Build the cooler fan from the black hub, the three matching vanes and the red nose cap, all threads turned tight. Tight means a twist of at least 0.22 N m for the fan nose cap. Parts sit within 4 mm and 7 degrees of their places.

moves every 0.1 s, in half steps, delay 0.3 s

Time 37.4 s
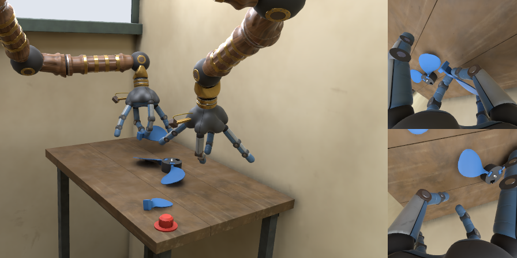C515 R519610568508595531522468592030t500475679i645500659m500525679r355500659e541494462 L464620647516592465442537572001t500509676i619500676m499489677r381500676e356557628

R529480451496450442500 L586502426494504492500e566496492
R531482451494452442500e501470480 L584502428494504492500e568496490
R529482453492454442500e501498462 L582506430494504492500e566494490
R525484459489462448500e501516454 L566514442496502494500e538494495
R519490468491474460500e499520458 L541524465498500496500e536498491
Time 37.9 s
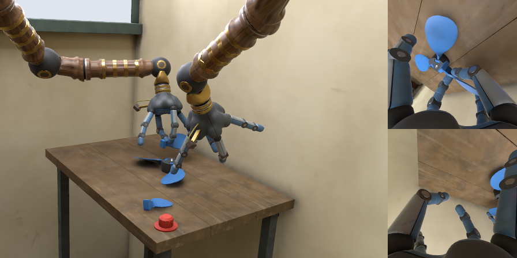C515 R528605556534584542463471588030t500475679i645500659m500525679r355500659e542484454 L486620628519590460447544572001t500509675i615500677m499489677r385500677e373559625

R510494482495486476500e499514470 L516524486
R502498496498496490500e500498490 L502514496t500484489m502530478r501500500
R498502500 Lt499486491m502526481
L498502502500500498500t499491495i497500501m502519488r503500501
Lt499495497m502514491r502500501
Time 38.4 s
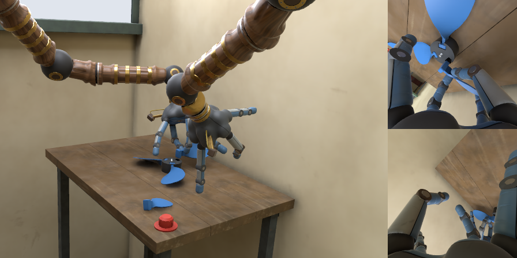C515 R535600547552570549430501572030t500475679i645500659m500525679r355500659e542489443 L501625615521587456450548572001t500509675i615500677m499489677r385500677e385559621

L498500500i499500500r500500501
Li501500500r499500500
hold
L496500500
L496498502
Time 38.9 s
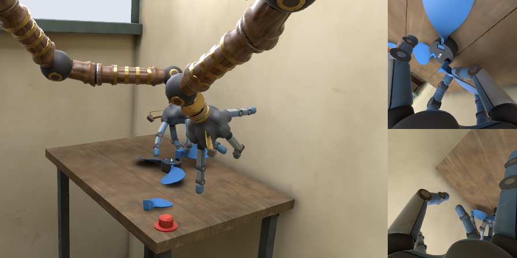C515 R535600547552570549431501572030t500475679i645500659m500525679r355500659e542490443 L501625616522587456450549572003t500511676i613500678m500489677r386500678e384560621

Li501500500m502513492r499500499
L498500500
hold
Rt500499501
Rt500487505i496500503m500512505r504500503
Rt500462508i485500511m500540508r515500511
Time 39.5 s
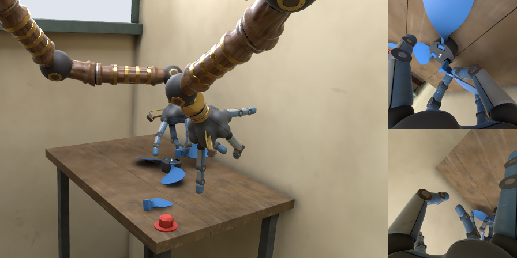C515 R535600547552570549431501572030t500475679i645500659m500525679r355500659e542490443 L501625616522587456450549572003t500511676i615500677m500489677r386500677e384559621

Rt500440505i474500516m500564505r526500516
Rt500438498i478500512m500566497r522500512
Rt500454493i484500507m500549492r516500507
Rt500473493i490500503r510500503
hold
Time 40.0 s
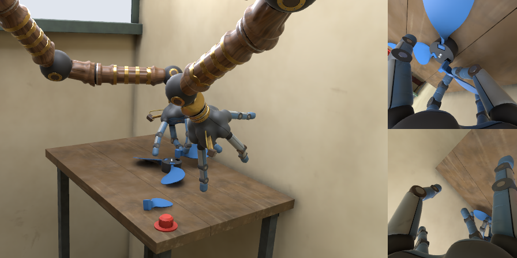C515 R535600547552570549431501572103t500438687i629500671m500561687r371500671e542490443 L501625616522587456450549572003t500511676i615500677m500489677r385500677e384560621

Rt500495498
hold
Rt500501500 L498504498504500500500
L498506496506498500500
L498508496506498500500
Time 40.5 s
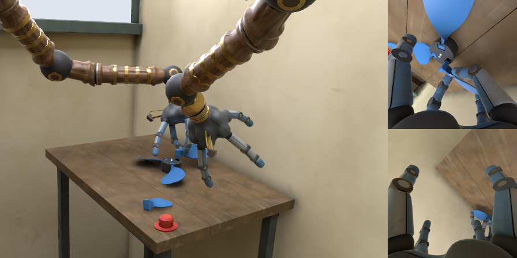C515 R535600547552570549431501572196t500389679i609500679m500609679r390500679e542490443 L501625616522587456450549572003t500511676i615500677m500489677r385500677e384560621

Rt500501500 L498512498504498500500
L498514498
L498516498
L498518498
L498520500
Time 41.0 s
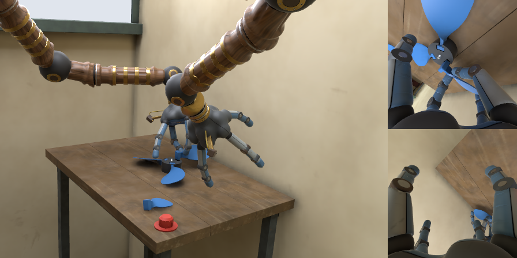C515 R535600547552570549431501572196t500390679i609500679m500609679r391500679e542490443 L501626616522589460449546573003t500511676i615500678m500489677r385500677e383560621

L498520500
L498518498
L498518498
L498518500
L498512500
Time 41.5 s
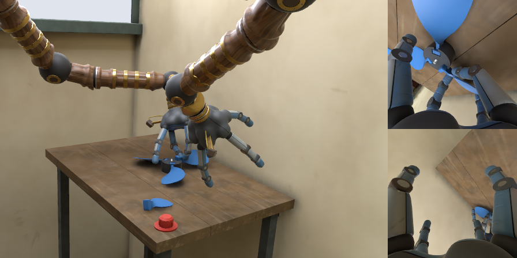C515 R535600547552570549431501572196t500390679i609500679m500609679r391500679e542490443 L501631615522589460449546573003t500511676i615500678m500489677r385500677e384562619

hold
hold
R490504492494492494500t500505500i495500500m500495500r505500500e500492494 L498502500t500496498m501507496
R482506482486482488500t500511500i489500500m500489500r511500500e498502482 L498502500500498500500t500499500m500501500
R473510471478474483500t500511500i489500500m500489500r512500500e499502480 Lt500501500m500499500
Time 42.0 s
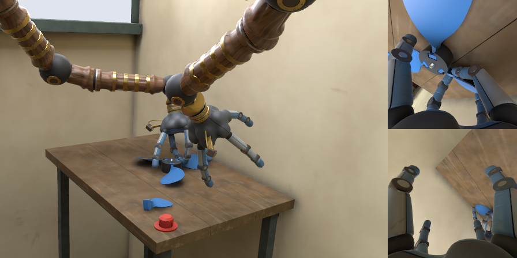C515 R535600547552570549431501572196t500390679i609500679m500609679r391500679e542490443 L501634615522589460449546573003t500511676i615500678m500489677r385500677e384562618

R465514463475466479500t500509499i489500499m500490499r511500499e499500478 Lt500502500m500499500
R461516459471462477500t500506499i489500499m500490499r511500499e499500480 Lt500502499m500498499
R461516459471462477500t500505500i489500500m500490500r511500500e496504482 L498498500500498502500t500503500i502500499m500497500r498500499
R461514461469462479500t500506500i488500500m500488500r513500500e498496486 L494482508t500509501i514500493m500489501r486500493
R461514461466462481500t500507500i487500500m500488500r513500500e500490488 L488464518t500510502i520500488r483500491
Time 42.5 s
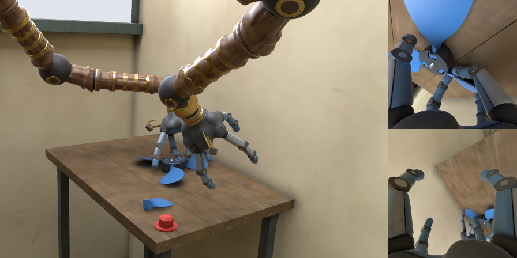C515 R529602541551571548420520556174t500403679i596500679m500596679r404500679e542493439 L501634615523589460448546572006t500513677i615500678m500487677r385500677e384562618

R461514461466462485500t500508500i488500500m500489500r512500500e500484490 L473448529500494498500i521500487m500492502r479500488
R461514463466462489500t500509500i488500500m500488500r513500500e500480492 L459444537500486496500t500504501i514500490r482500488
R465512467466462493500t500509500i488500500m500488500r512500500e502472494 L441456538500474492500i511500491m500498501r488500490e426532484
R467510469468464495500t500509500i488500500m500488500r512500500e502468498 L425474540500464490500r494500494e409558454
R471510471470466497500t500509500i488500500m500488500r512500500e502464502 L417484538496458488500i505500496r496500496e404562439
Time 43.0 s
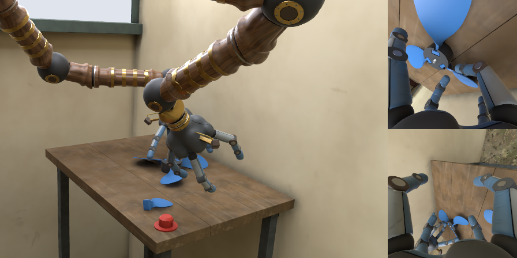C515 R519606530548576544413547514146t500413679i577500679m500579679r423500679e541495435 L499627619523589461446545571027t500523678i634500667m500477678r368500668e380561620

R473510471470468501500t500509500i488500500m500488500r512500500e504462502 L419488538494456486500i508500493r495500496e410556434
R475510473470468503500t500511500i488500500m500488500r512500500e504456510 L421490538494456486500i505500496
R475510473470466505500t500512500i488500500m500488500r512500500e505444522 L421490538492458484500i503500497r495500496
R473510471470464509500t500512500i489500500m500488500r511500500e503444522 L423490536488460484500i501500499r498500498
R471512471470462511500t500512500i495500500m500495500r505500500e502450514 L435494530488468486500
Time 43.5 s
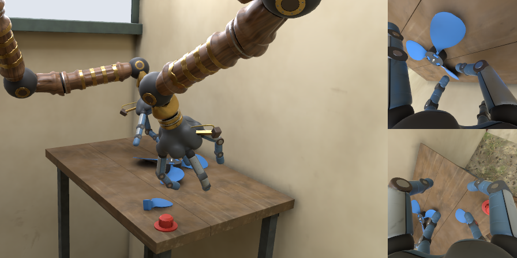C515 R510609521537586535418548470114t500428679i560500679m500561679r441500679e541492434 L480618630544585471431553550030t500525679i643500661m500475679r358500661e355576607

R473512469470460513500t500512500i496500500m500494500r504500500e500454516 L451496523492476490500
R471516467470458515500t500512500e500462516 L472500511496486496500r498500498
R471514469472456515500t500504499i490500498m500490498r509500498e500470512 Lr497500497
R473528469474456517500t500501500i499500500m500499500r501500500e502486506 L498502500500500500500
R473542471477458519500t500503499i497500499m500497499r502500499e500510504 L498504498
